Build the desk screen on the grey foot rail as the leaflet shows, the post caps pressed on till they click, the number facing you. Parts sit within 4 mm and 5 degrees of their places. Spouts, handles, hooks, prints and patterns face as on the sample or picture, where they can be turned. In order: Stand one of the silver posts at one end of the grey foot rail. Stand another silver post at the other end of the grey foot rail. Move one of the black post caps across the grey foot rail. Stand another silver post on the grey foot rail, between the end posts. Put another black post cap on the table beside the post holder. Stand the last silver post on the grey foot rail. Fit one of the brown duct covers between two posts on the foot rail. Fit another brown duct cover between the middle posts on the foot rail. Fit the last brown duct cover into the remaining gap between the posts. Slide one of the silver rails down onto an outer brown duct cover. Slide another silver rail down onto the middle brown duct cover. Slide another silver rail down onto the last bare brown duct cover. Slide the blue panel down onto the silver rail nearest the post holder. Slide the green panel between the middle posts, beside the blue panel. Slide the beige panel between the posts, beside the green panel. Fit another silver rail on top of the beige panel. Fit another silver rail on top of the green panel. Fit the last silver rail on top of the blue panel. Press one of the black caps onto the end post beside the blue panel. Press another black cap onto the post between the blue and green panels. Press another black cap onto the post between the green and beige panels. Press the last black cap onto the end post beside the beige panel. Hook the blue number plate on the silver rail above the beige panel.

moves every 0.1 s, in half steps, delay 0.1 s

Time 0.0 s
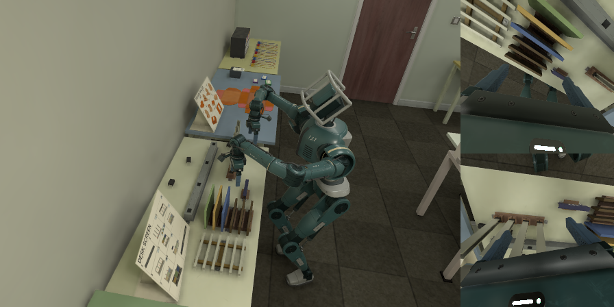C535 R544759659499600500518500402110e564716730 L518759567500600500482500598110e578715522

hold
R500494500 L500494500
R500482500e500482500 L500482500e500482500
R500470500e500468500 L500470500e500468500
R500468500e500464500 L500468500e500466500
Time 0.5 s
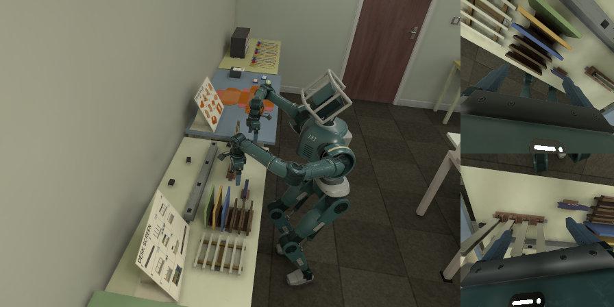C535 R544756659499600500518500402110e564715730 L518756567500600500482500598110e578713522

R500478500e500476500 L500480500e500478500
R500492500
L500500500
hold
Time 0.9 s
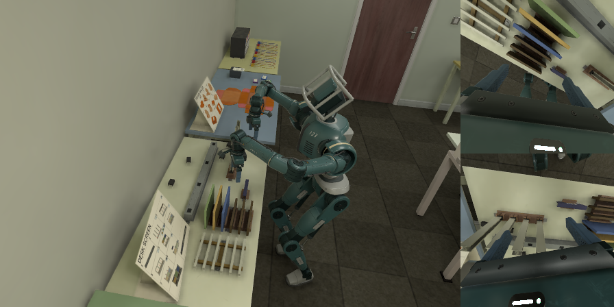C535 R544752659499600500518500402110e564709730 L518753567500600500482500598110e578708522

hold
hold
B503501497
B511504485
B523507468
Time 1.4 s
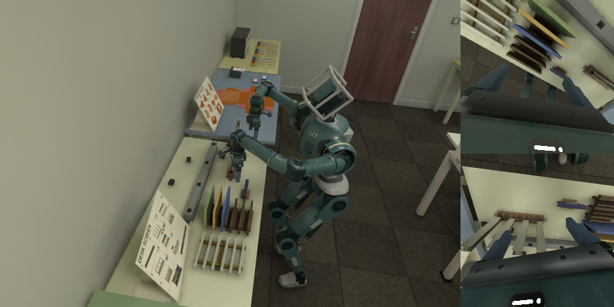C535 R544752659499600500517500401110e564710730 L517753568500600500483500598110e577708522

B536510452
B545513440
B549514435
B548513435
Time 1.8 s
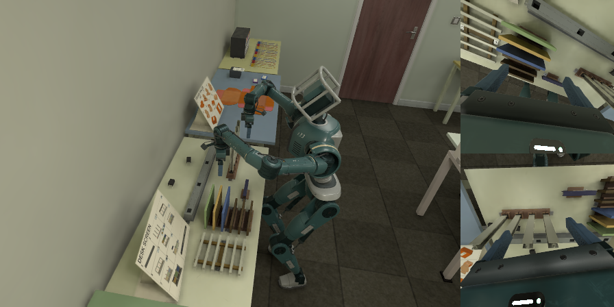C535 R535752667499600500502500400110e566710733 L495753581500600500498500600110e551708525

B543512441
B535510452
B524507467
B511503485
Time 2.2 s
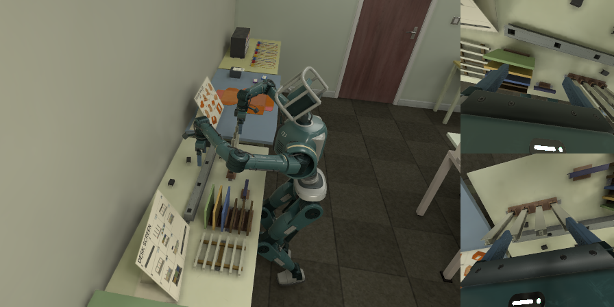C535 R526752676500600500485500401110e569710737 L473753598500600500515500599110e517708535

hold
hold
hold
hold
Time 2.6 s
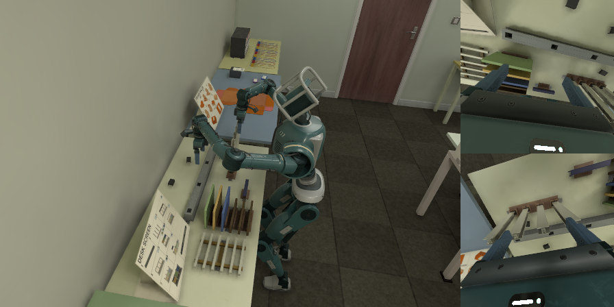C535 R526752677499600500484500401110e569710738 L472753599500600500516500599110e513708537

hold
hold
R500498504500512500460 L511498481
R498496510500524500460 L526498461
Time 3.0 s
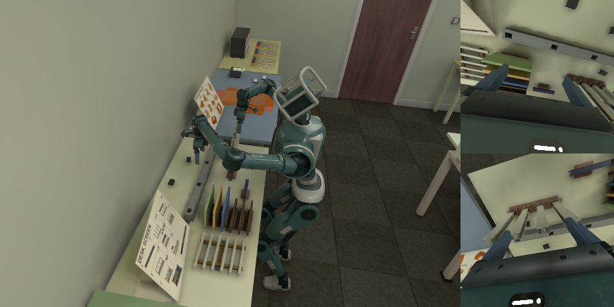C535 R526752677499600500483500401110e569710738 L472753599500600500516500599110e513708537

R496494515500538500460 L540494439
R495492518500550500460 L550492423
R494490520500556500460 L556492413
R495490522500558500461 L559492410
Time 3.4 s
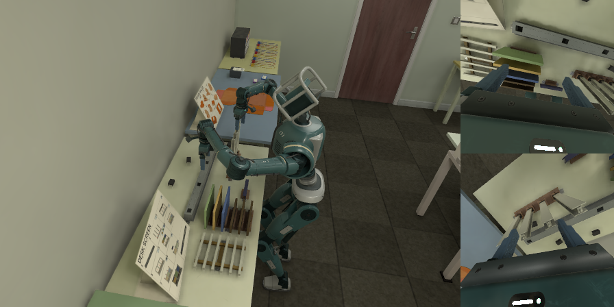C535 R525750681499600500453500412075e571710739 L481752585499600500516500599110e518709523

R495490522500558500500 L559492410e561502414
R495490522500560500500 L559492410
R495490522500560500500e512492503 L559492410
R493492523500558500500e512492503 L559492410
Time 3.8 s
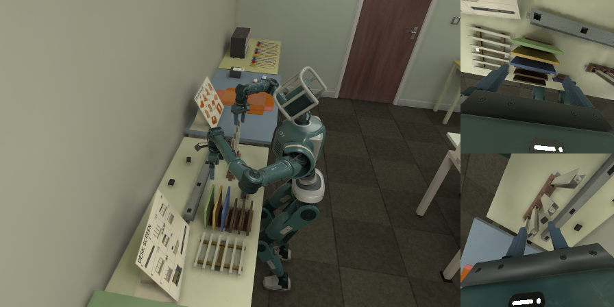C535 R524748686499600500420499441041e574709740 L494750565499600500516500599110e530710504

R492494521500558500500e513494505 L559492410
R495498522500558500500 L559492410
R497500521502556499500 L559492410
R494504520502554499500 L559492410
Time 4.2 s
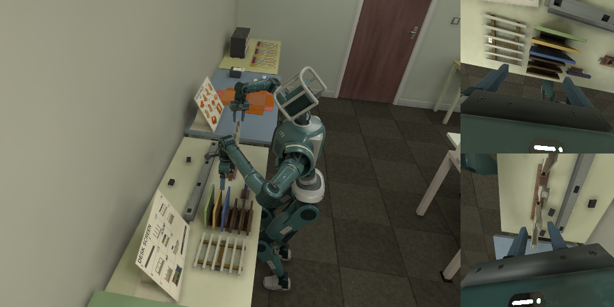C535 R523747691499600500402499481041e577708741 L506748546499600500516500599110e548714490

R494510516500546500500 L557492411
R497516512500536500500 L555494416
R498520510500522500500 L549494426
R498520505500512500500 L541494436
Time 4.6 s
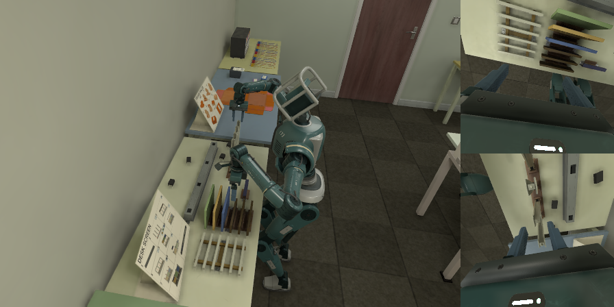C535 R522750694500600500401500512041e578709742 L519747527499600500516500599110e568721481

R499514503 L530496455
L518498472
R500500500 L508498485e514498498
Le505494497
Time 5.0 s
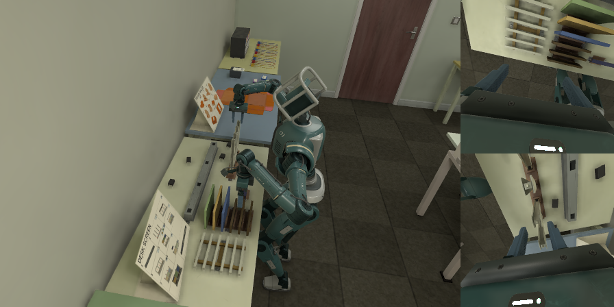C535 R522752695500600500401500516041e579711742 L524746518499600500516500599110e579725479

hold
hold
R500520500
R500542500
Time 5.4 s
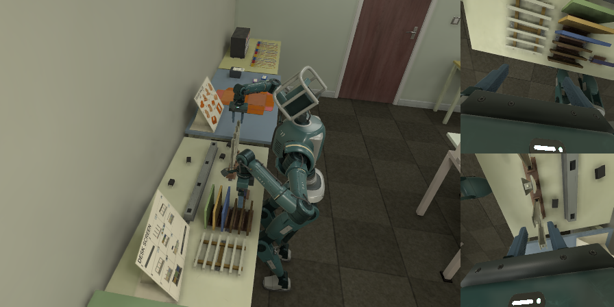C535 R522752694500600500401500515041e579710742 L524746518500600500516500599110e580724479

R500556500
R500558500
R500550500
R500534500
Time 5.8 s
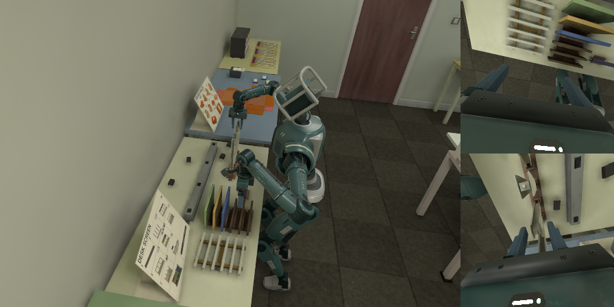C535 R522764695500600500401500515041e579714743 L524746518500600500516500599110e580724479

R502518499
hold
R500500500
hold
R500498500500502500460
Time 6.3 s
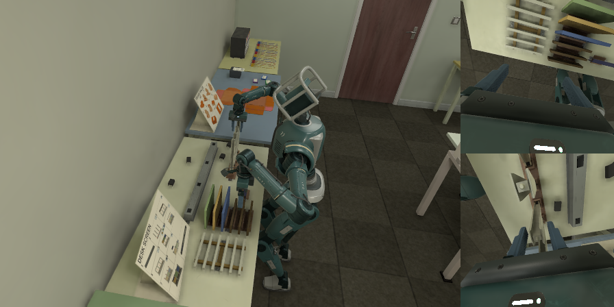C535 R522768694500600500401500515041e579716743 L524746518500600500516500599110e580724479

hold
R500500500
hold
hold
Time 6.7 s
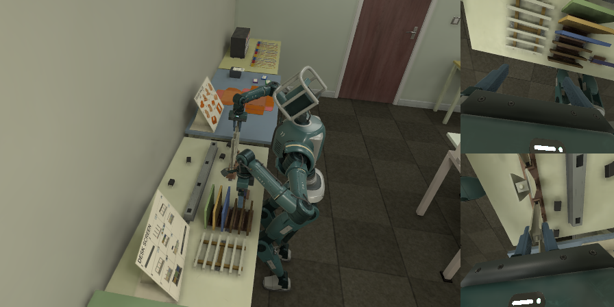C535 R522768694500600500401500516021e579716743 L524746518500600500516500599110e580724479

hold
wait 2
R500480500
R500458500
R496442502e501476497
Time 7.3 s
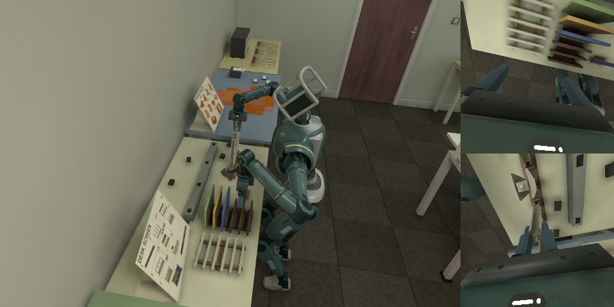C535 R522766695500600500401500516021e579715743 L524746518500600500516500599110e580724479

R492438506
R475444523
R455456539
R436470557
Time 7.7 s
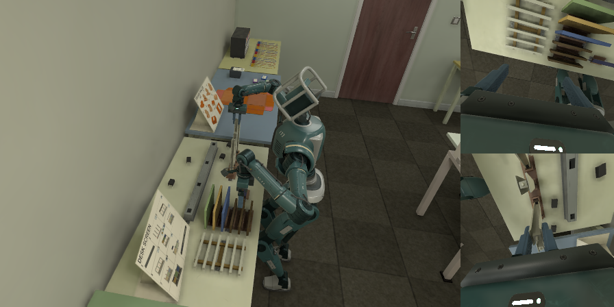C535 R520754697500600500401500516021e578711742 L524746518500600500516500599110e580725479

R425480567
R422488573
R422494573
R423498570e458490476
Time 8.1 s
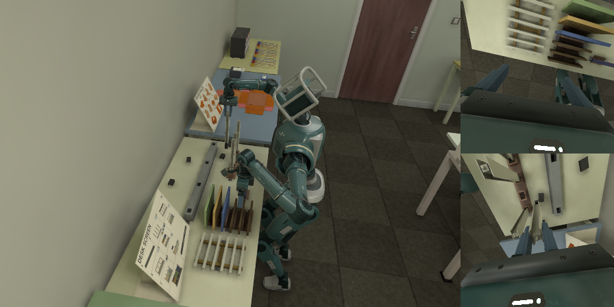C535 R505749711500600499401501516021e572710739 L524746518500600500516500599110e580725479

R425504567e456490472
R434514558
R449524546
R468528531
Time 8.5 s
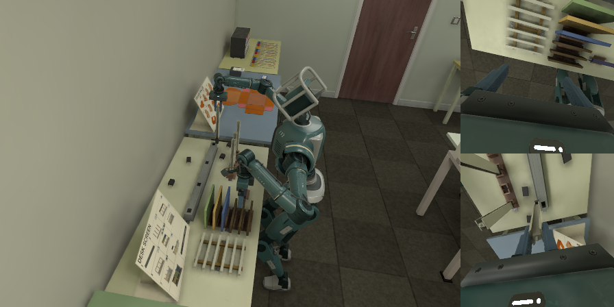C535 R489750725500600499401500516021e562708734 L524746518500600500516500599110e580725479

R485524514
R495514504
R498504501
hold
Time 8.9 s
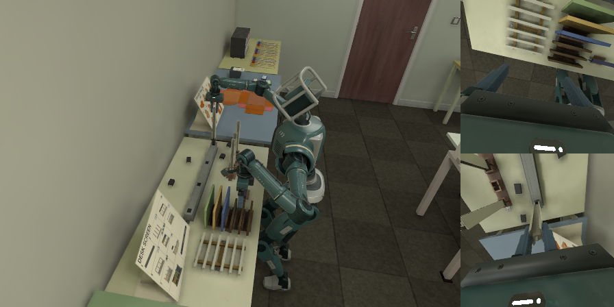C535 R485755729500600500401500516021e559710732 L524746518500600500516500599110e580725479

hold
hold
R500502500
R500506500
R501510502
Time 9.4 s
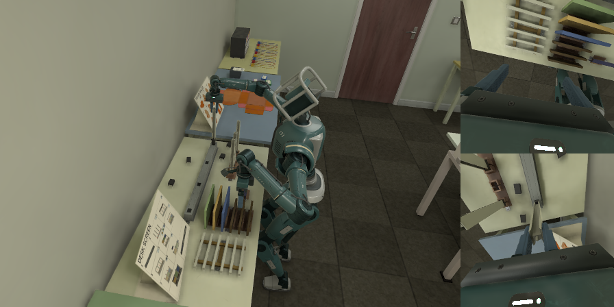C535 R485755729500600500401500516021e559710732 L524746518500600500516500599110e580725479

R501510502
R500510500
R500510500
R500512500
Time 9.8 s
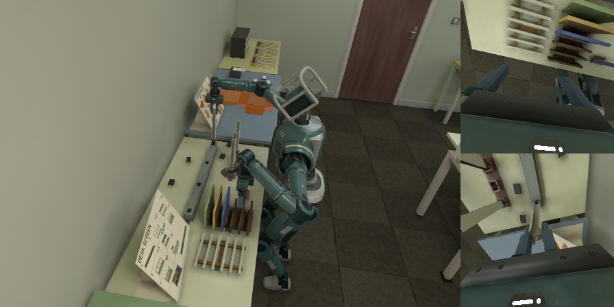C535 R485758729500600500401500516021e559711732 L524746518500600500516500599110e580725479

R500510500
R500510500
R500510500
R500510500
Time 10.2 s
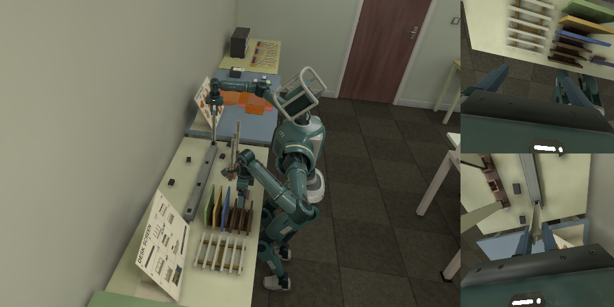C535 R485760729500600500401500516021e559712732 L524746518500600500516500599110e580725479

R500510500
R500510500
R500510500
R500510500
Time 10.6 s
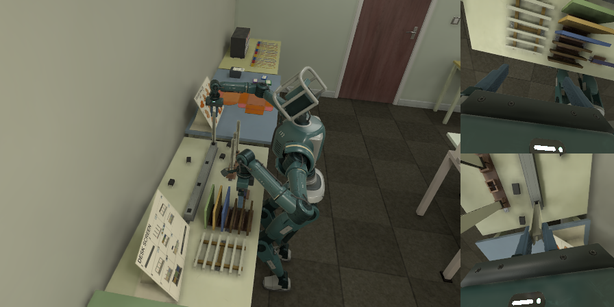C535 R485763729500600500401500516021e559713732 L524746518500600500516500599110e580725479

R500510500
R500510500
R500512500
R500512500
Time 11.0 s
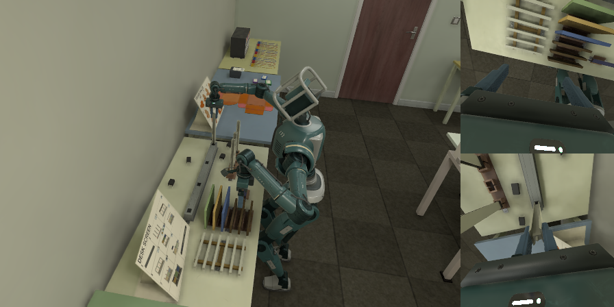C535 R484765729500600500401500516021e559714733 L524746518500600500516500599110e580725479

R500510500
R500508500
R500508500
hold
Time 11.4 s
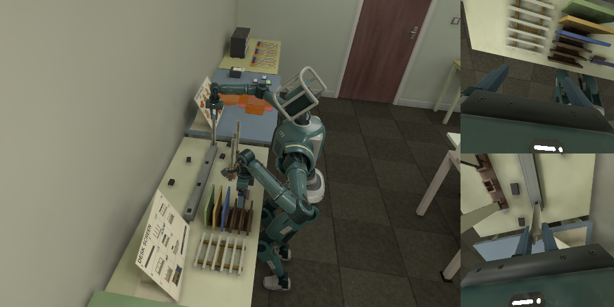C535 R484768729500600500401500516021e559715733 L524746518500600500516500599110e580725479

hold
R500502500500500500514
hold
hold
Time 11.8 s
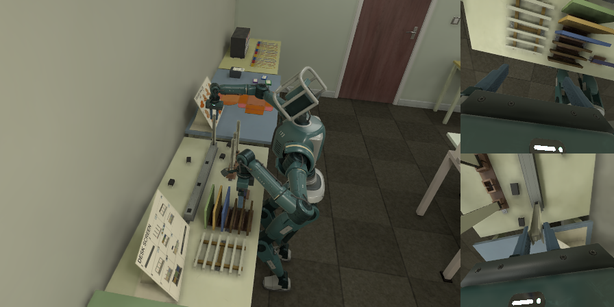C535 R484768729500600500401500516030e559716733 L524746518500600500516500599110e580725479

hold
hold
hold
hold
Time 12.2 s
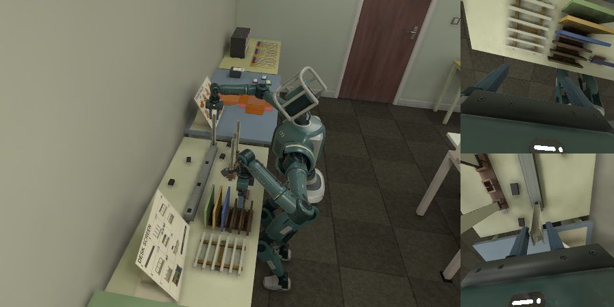C535 R484768729500600500401500516035e559716733 L524746518500600500516500599110e580725479

hold
R501478502
R500456500
R499444498
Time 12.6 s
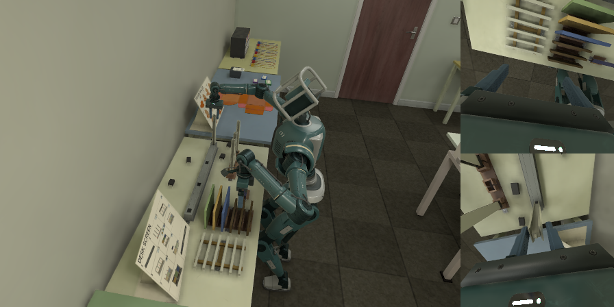C535 R485765729500600500401500516035e559715733 L524746518500600500516500599110e580725479

R503446492500500500506
R512452474
R522460449
R533470425
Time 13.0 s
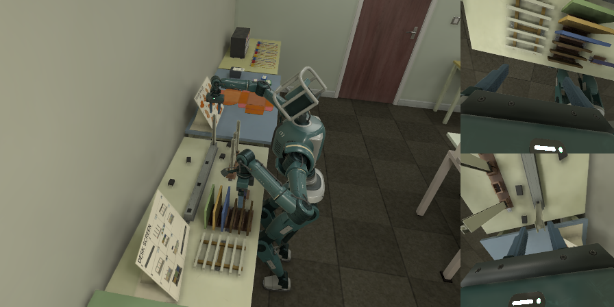C535 R486754725500600500401500516041e560711732 L524746518500600500516500599110e580725479

R541480410e517482507
R545488403
R546492401
R545496399
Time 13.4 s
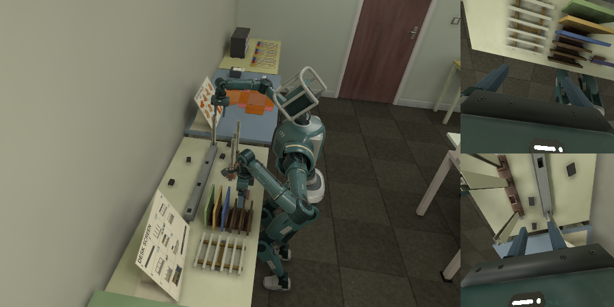C535 R495750706499600500401499516041e563708734 L524746518500600500516500599110e580725479

R543496400
R545498399
R545502399
R543506400
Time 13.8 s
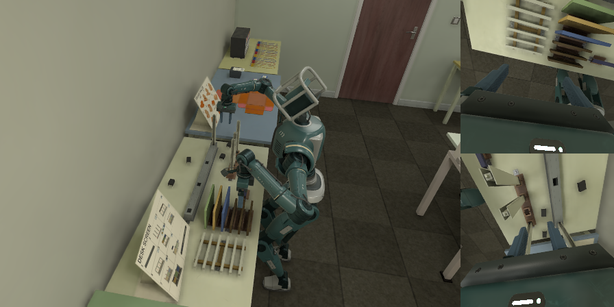C535 R505749684499600500401499516041e562706732 L524746518500600500516500599110e580725479

R542508402e472482474
R541514410
R536522423
R523532447
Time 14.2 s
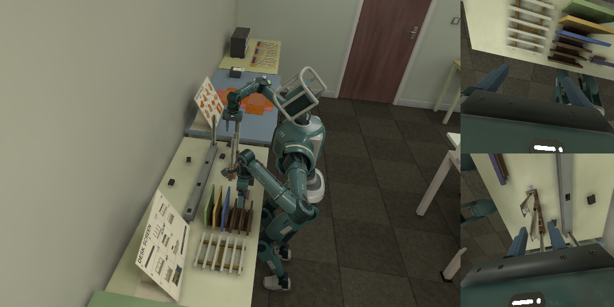C535 R514752663499600500401499516041e555703727 L524746518500600500516500599110e580725479

R512540470
R505554487
R503560496
R500550500500498500500
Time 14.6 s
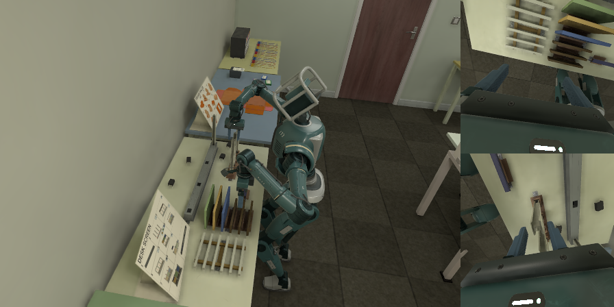C535 R516762657500600500401500516041e551706724 L524746518500600500516500599110e580725479

R500534500
R500518500
hold
hold
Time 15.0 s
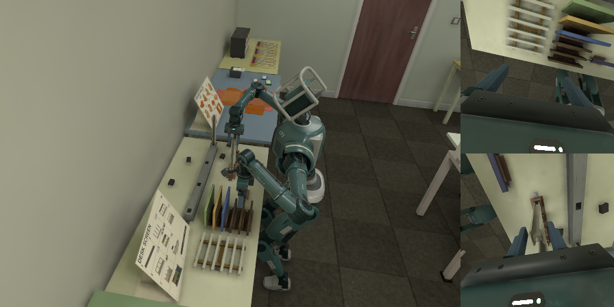C535 R516768657500600500401500515041e550710724 L524746518500600500516500599110e580725479

hold
R500500500500500500460
hold
hold
hold
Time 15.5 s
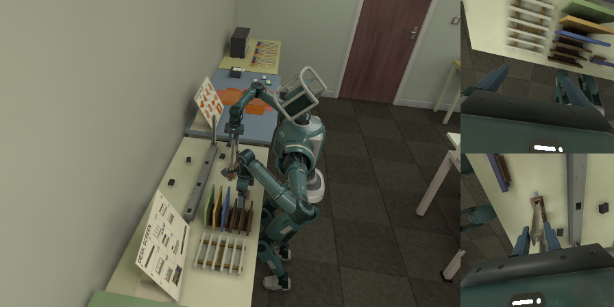C535 R516768657500600500401500515024e550710724 L524746518500600500516500599110e580725479

hold
hold
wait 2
R500478500
R500458500
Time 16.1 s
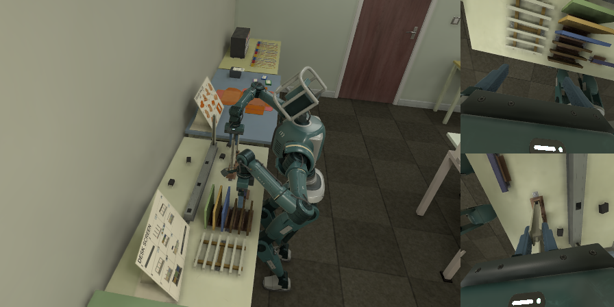C535 R516768657500600500401500515021e550710724 L524746518500600500516500599110e580725479

R497446499e505472496
R494442496e503468492
R476446483
R456454468
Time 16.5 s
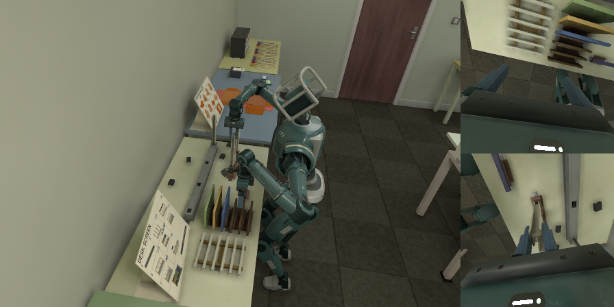C535 R515756657500600500401500515021e551704723 L524746518500600500516500599110e580725479

R436464453
R425472445
R419480441
R416484440
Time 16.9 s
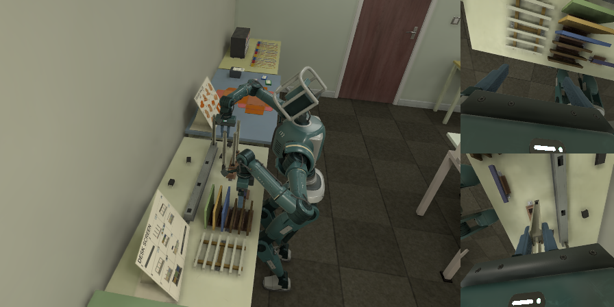C535 R501749646500600500401500515021e542701711 L524746518500600500516500599110e580725479

R416488440
R416492440
R419498441
R420504443
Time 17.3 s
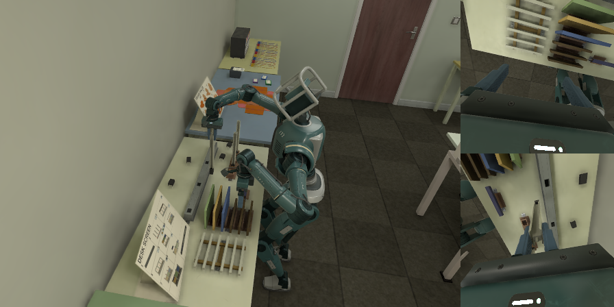C535 R483746633501600500401501515021e533701692 L524746518500600500516501599110e580725479

R430510451
R447518463
R467524478
R482522491
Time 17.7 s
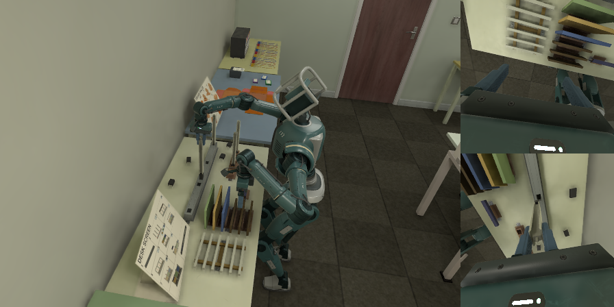C535 R470749624500600500401500515021e529704671 L524746518500600500516500599110e580725479

R494514496
hold
hold
hold
B500501500
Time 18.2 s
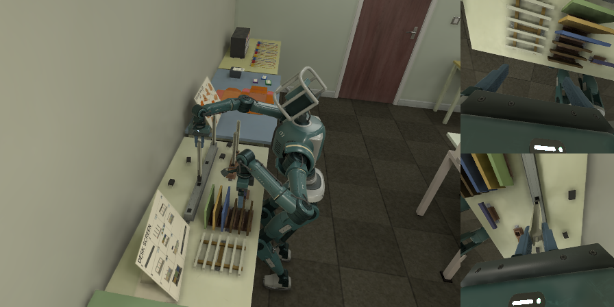C535 R468752623500600500401500515021e528706667 L524746518500600500516500599110e580725479

B500504500
B500509500
B500515500
B500520500
